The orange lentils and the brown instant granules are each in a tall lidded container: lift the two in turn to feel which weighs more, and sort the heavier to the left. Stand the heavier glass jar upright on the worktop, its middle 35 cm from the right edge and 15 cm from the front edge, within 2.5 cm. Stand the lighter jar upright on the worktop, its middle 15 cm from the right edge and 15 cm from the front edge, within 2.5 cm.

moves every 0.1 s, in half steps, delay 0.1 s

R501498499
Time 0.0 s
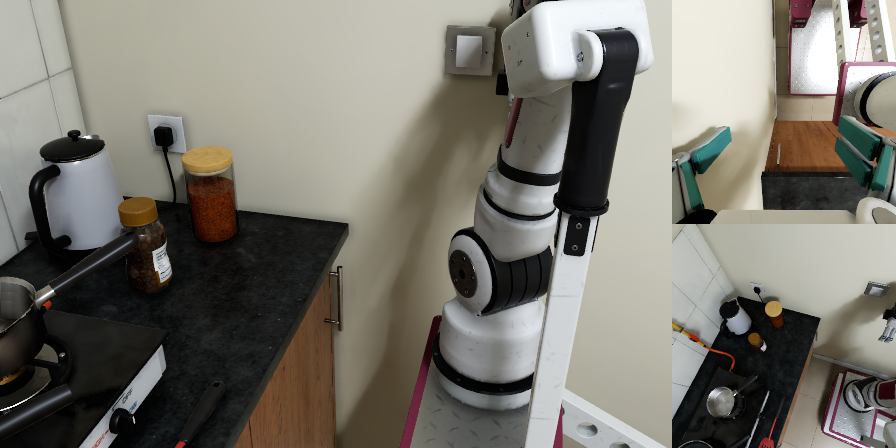C529 R575604517500600500472500404120e563517434

R489498498
R467500498
R440500498
R416502495
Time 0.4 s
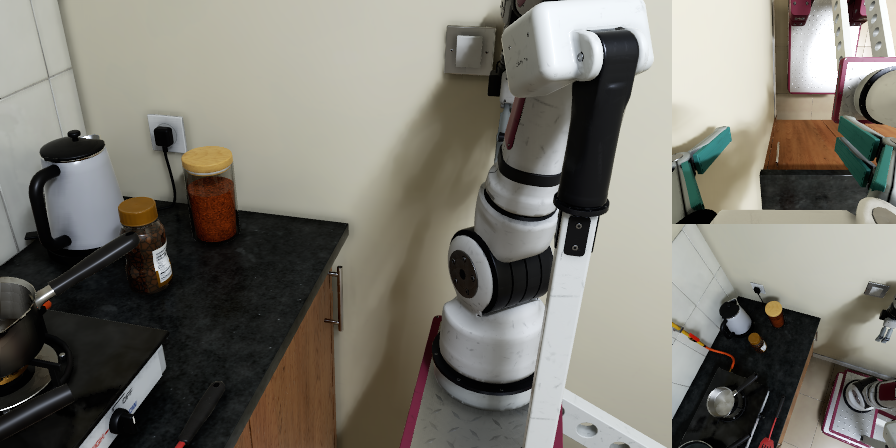C529 R570604517500600500472500404120e563517433

R401504495
R392504495
R391504494
R389504493
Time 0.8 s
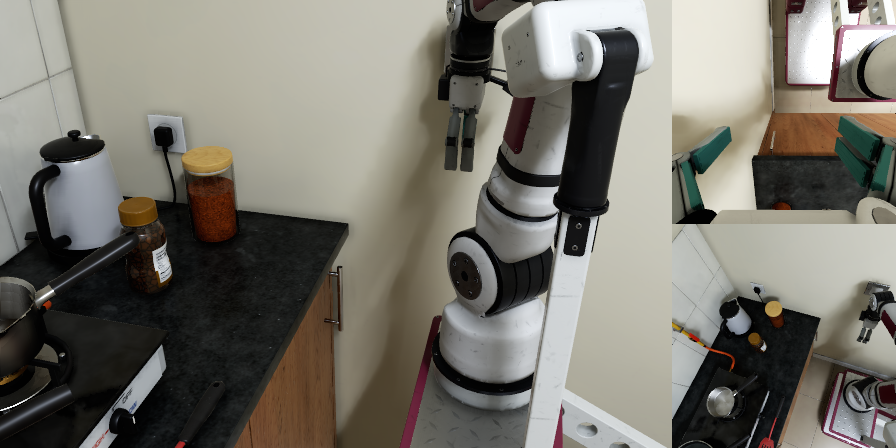C529 R548605516500600500472500404120e563517433

R392504492
R392504495
R392504495
R389504495
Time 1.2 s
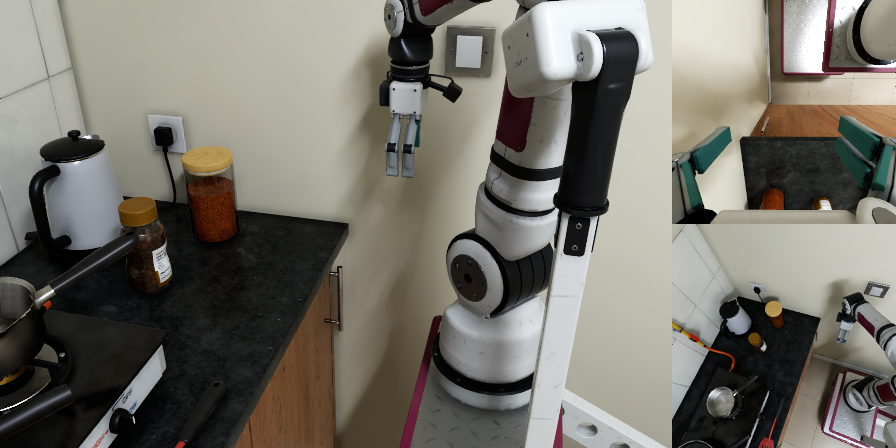C529 R524607514500600500472500404120e559517438

R391504494
R391504494
R391504494
R389504495501500501500
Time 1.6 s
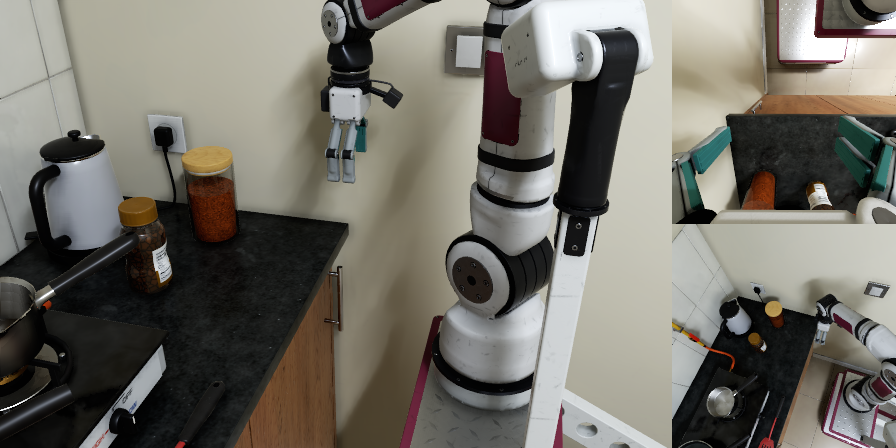C529 R500608513500600500472500404120e552516447

R391504497
R389504495
R392504495
R391504494
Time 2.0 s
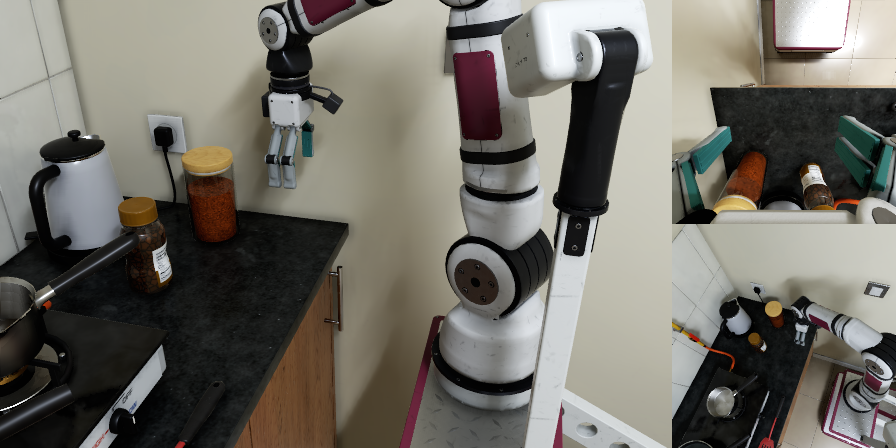C529 R476609511501600500472500404120e540518456

R392504495
R392504495
R391504494
R393502494
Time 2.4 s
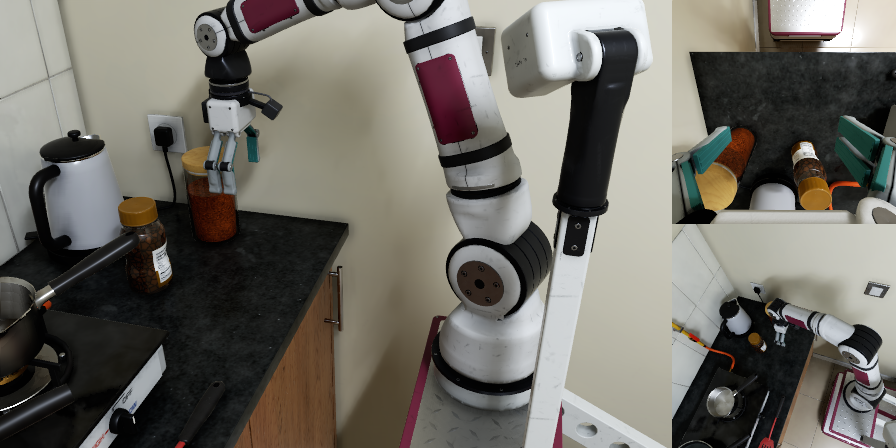C529 R451611510501600500472500404120e524523465

R392504495e427542534
R392504495e423548533
R395504495
R398504492
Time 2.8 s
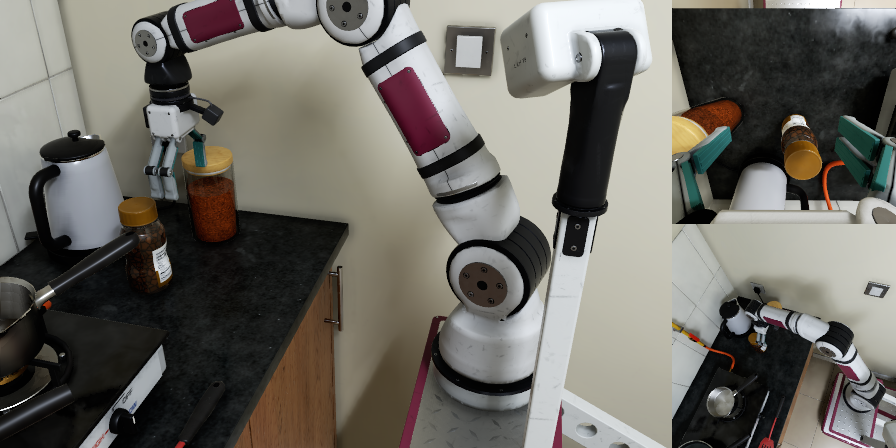C529 R428612509501600500472500404120e508532472

R416504495
R436502497501500501500
R464498498
hold
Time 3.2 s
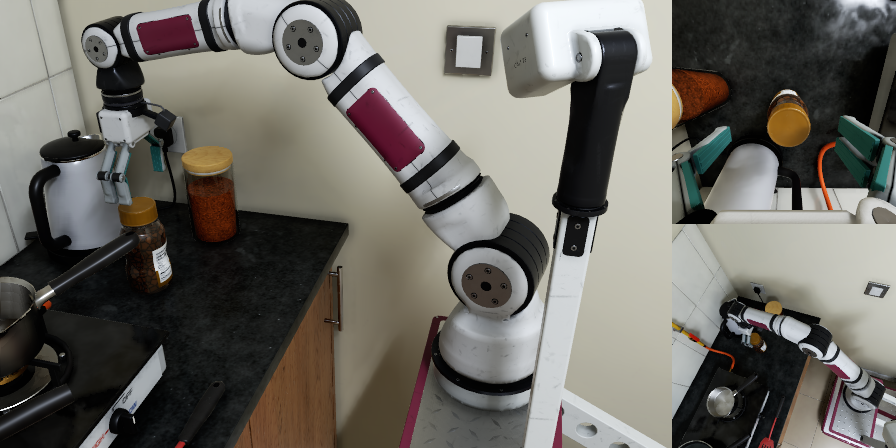C529 R411613507500600500472500404120e493544475

R500496500
hold
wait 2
R503494500
R504492501
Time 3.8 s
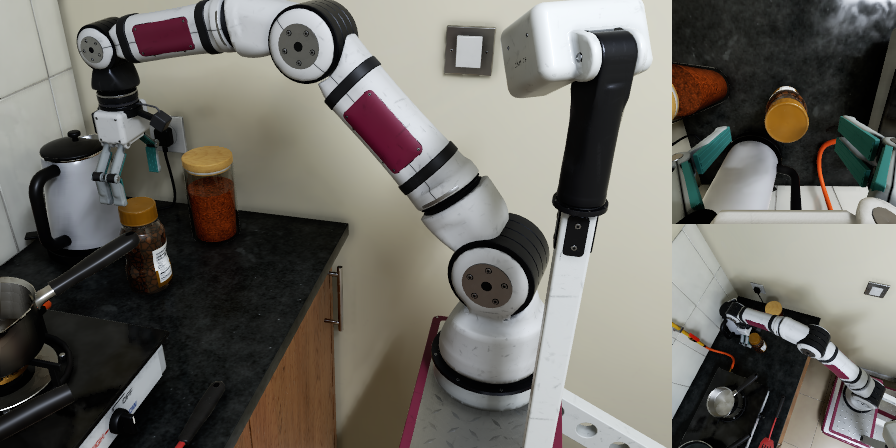C529 R410613507500600500472500404120e491545475

R504492501
hold
hold
R497512497
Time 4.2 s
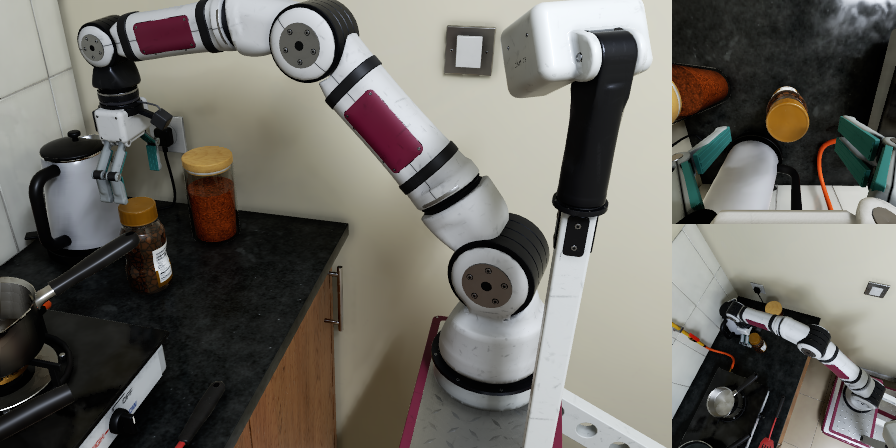C529 R410613507500600500472500404120e492545475

R494532495
R493556496
R494570498
R497572497
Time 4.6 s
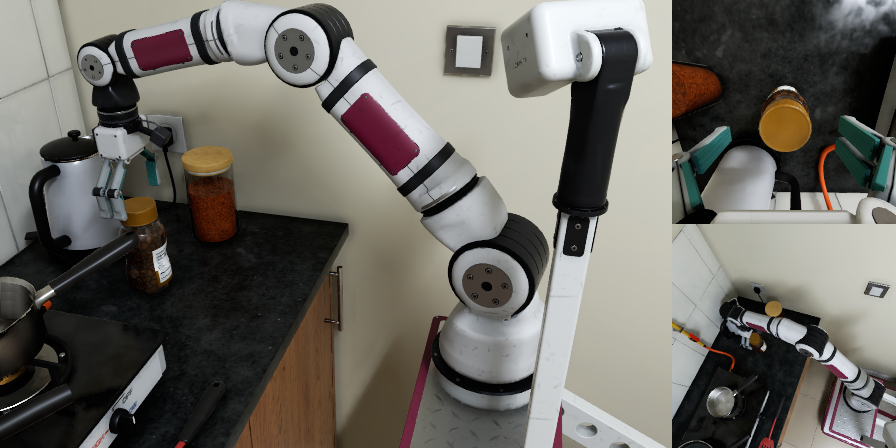C529 R408622507500600500472500404120e490546475

R503564497
R504548498
R503534500
R500514500
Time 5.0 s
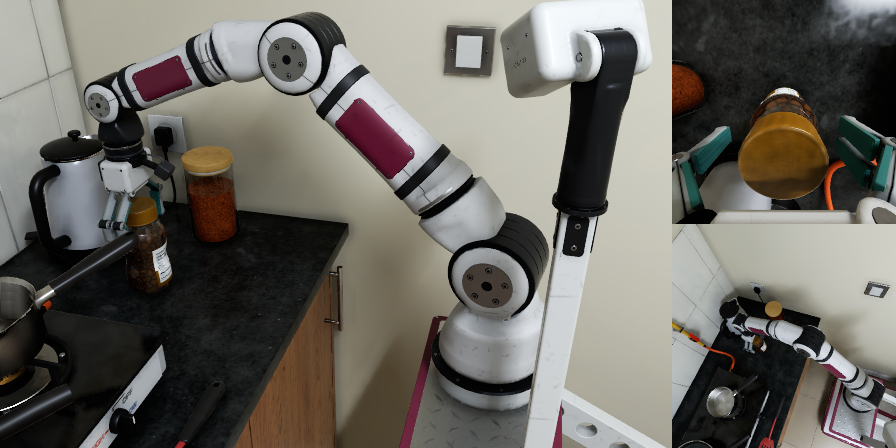C529 R408636507500600500472500404120e487549477

R501502499
hold
R503496500500500500460
R503496500500500500460
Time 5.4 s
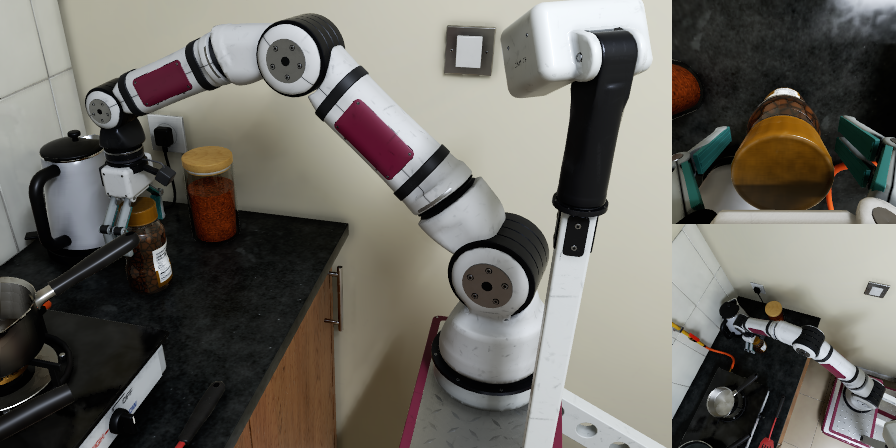C529 R408637507500600500472500404120e487550477

R503496500500500500460
R501496499500500500460
R501496499500500500482
hold
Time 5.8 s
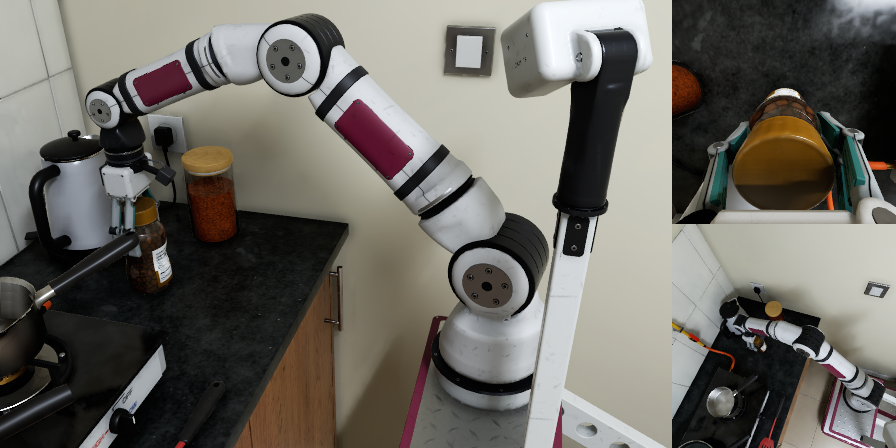C529 R408637507500600500472500404078e487550477

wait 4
R500496497
hold
hold
hold
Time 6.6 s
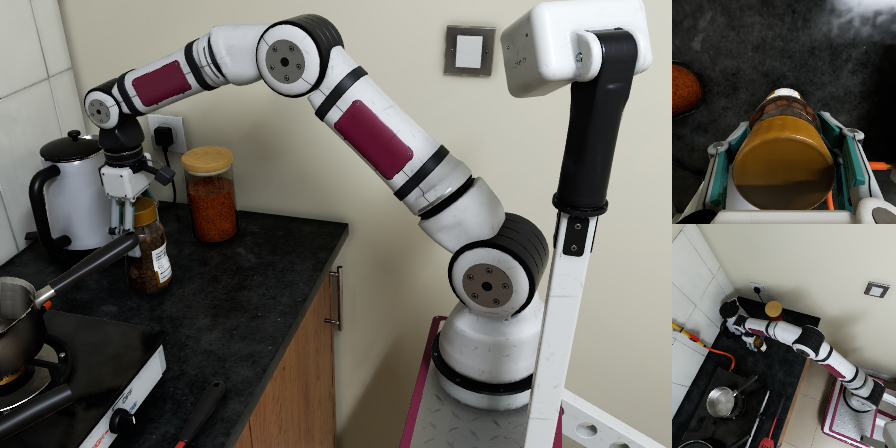C529 R408637507500600500472501404078e486550477

R501480499
R501464499
R501444501
R501436501
R500442500
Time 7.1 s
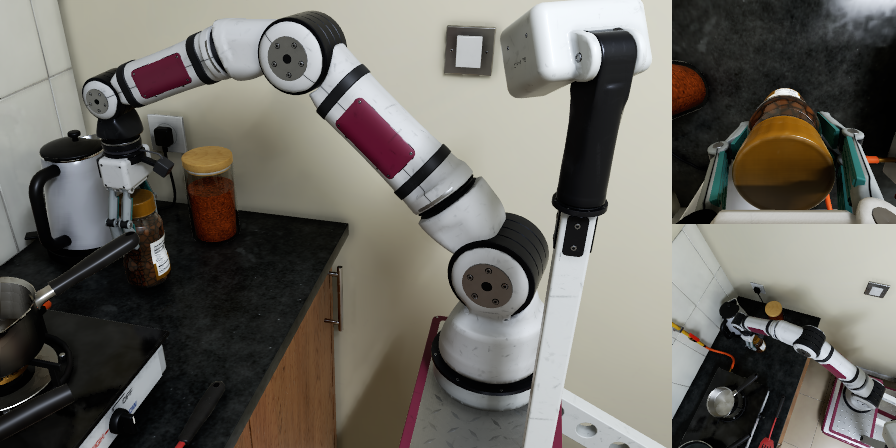C529 R408632506500600500472500404078e488549476

R501458499
R501476499
hold
hold
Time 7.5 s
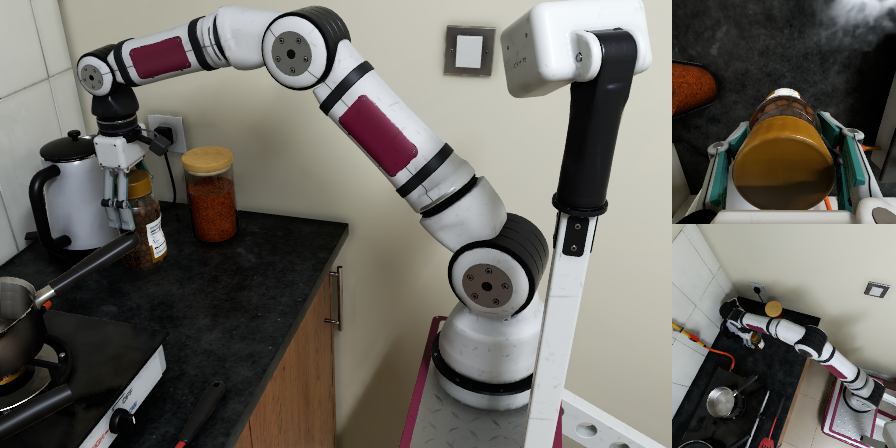C529 R408623506500600500472500404078e489547475

hold
hold
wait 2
R503508500
R503524500
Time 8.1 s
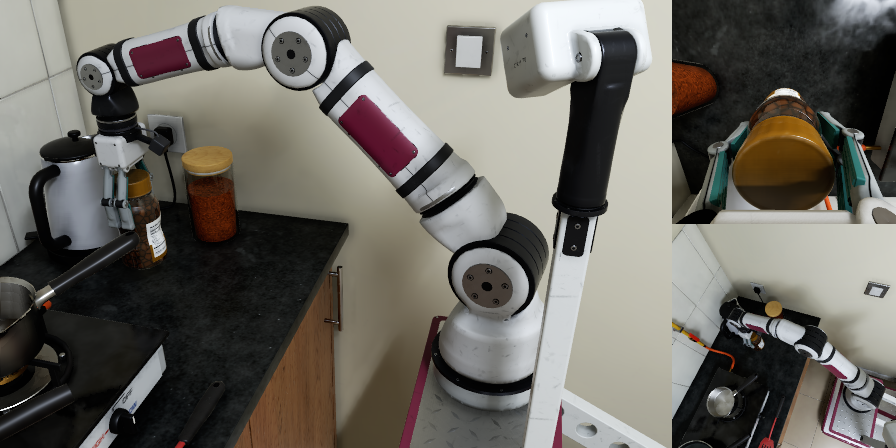C529 R408624506500600500472500404078e489547475

R503536500
R503538500
R503534500
R503526500
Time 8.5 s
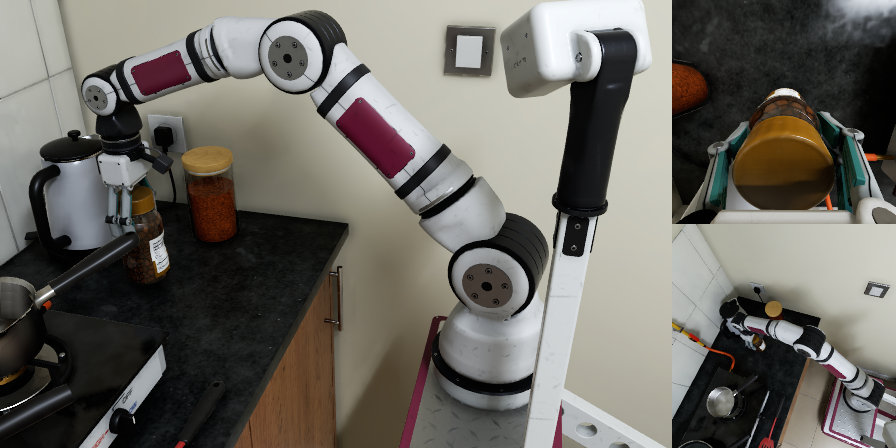C529 R408633506500600500472500404078e488549476

R501516499
R501510499
hold
R503500500500500500540
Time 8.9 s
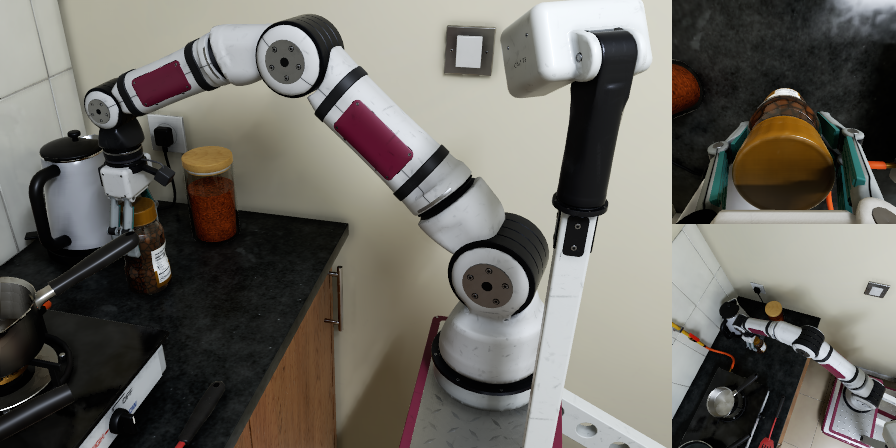C529 R408637506500600500472500404078e486550477

R503500500500500500540
R503500500500500500540
hold
hold
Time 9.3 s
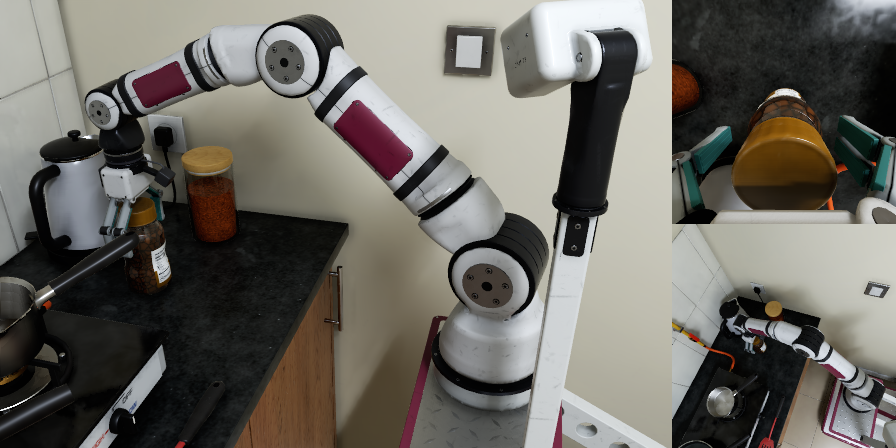C529 R408638507500600500472500404120e486550477

hold
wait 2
R501476499
R501452499
R501422499
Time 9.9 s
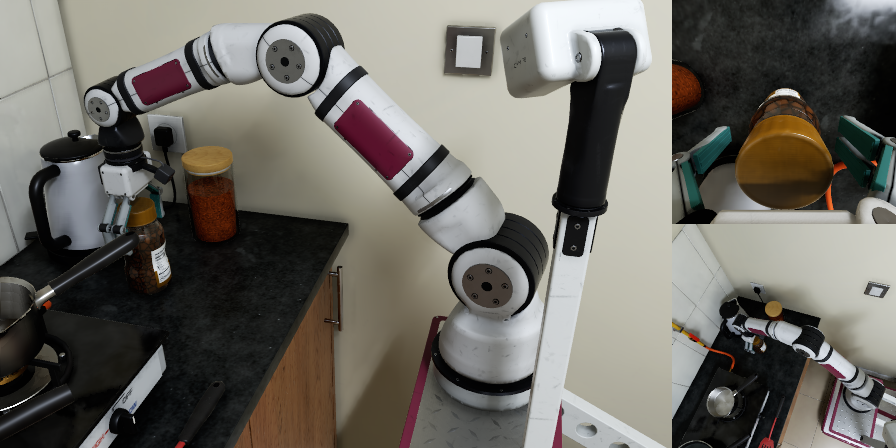C529 R408635506500600500472500404120e487550476

R501408501
R506410508
R512428519
R527450545
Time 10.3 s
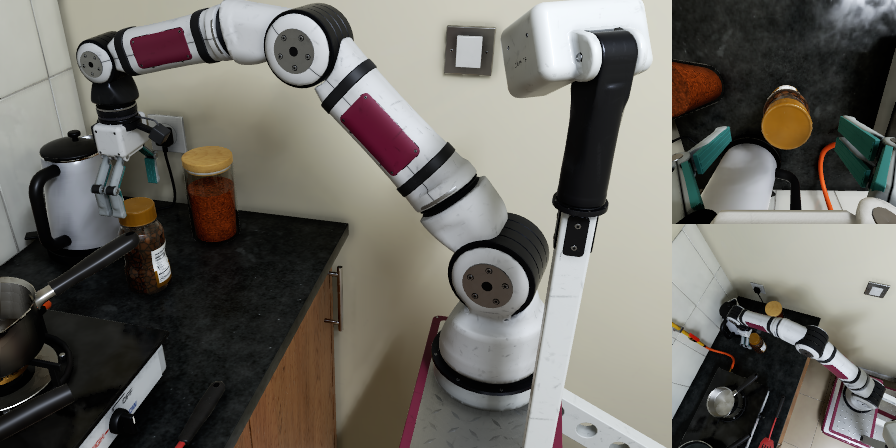C529 R409617508500600500472500404120e490546475

R541464571
R552480589
R554488593
R554494596
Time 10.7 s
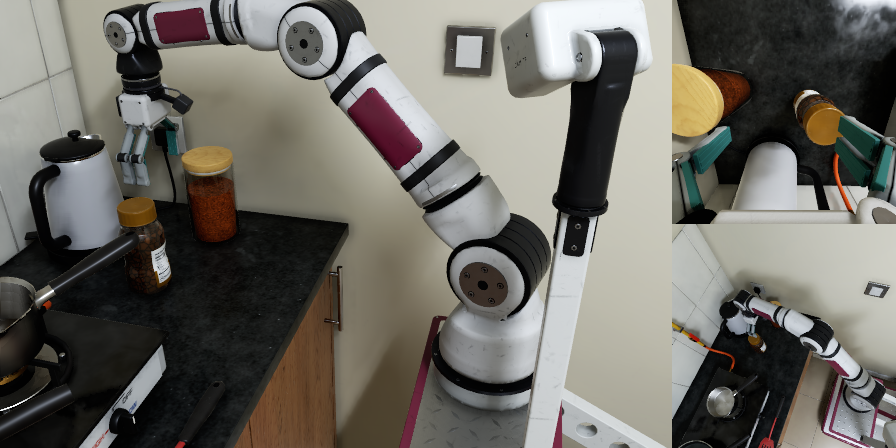C529 R417611524500600500472500404120e494545480

R552496595
R552496592
R549496583
R539496567
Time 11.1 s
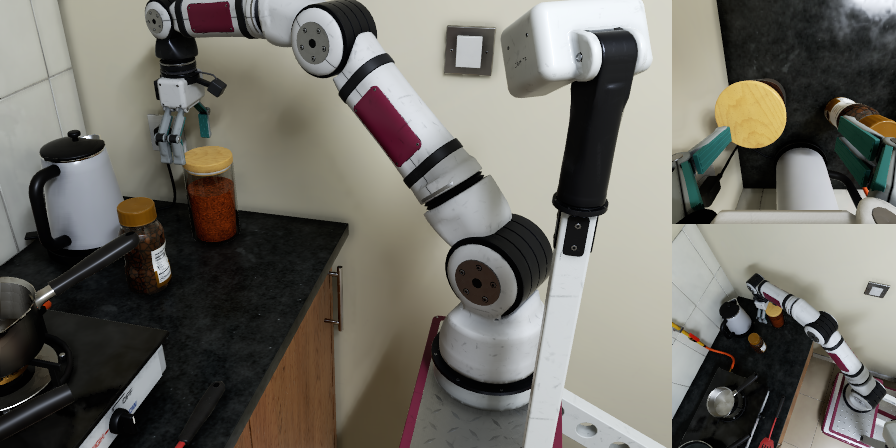C529 R428611544500600500472500404120e498548490

R528498546
R515498522
hold
hold
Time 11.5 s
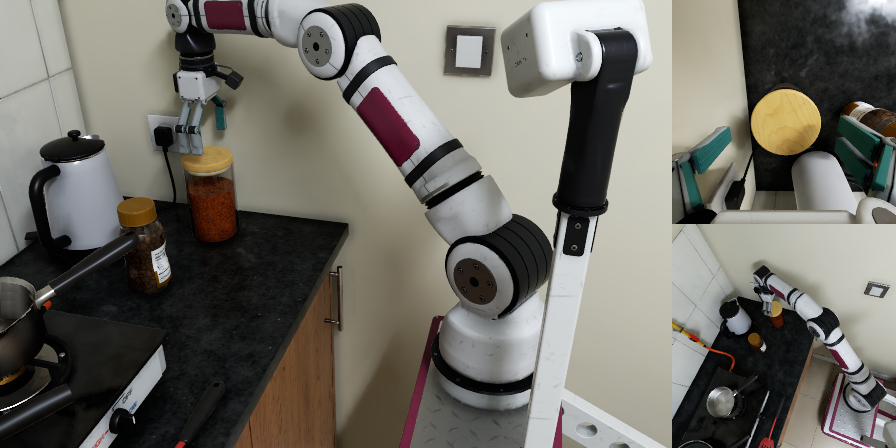C529 R433611553500600500472500404120e500550495

hold
R496508499
R491522498
R491542498
R493552499
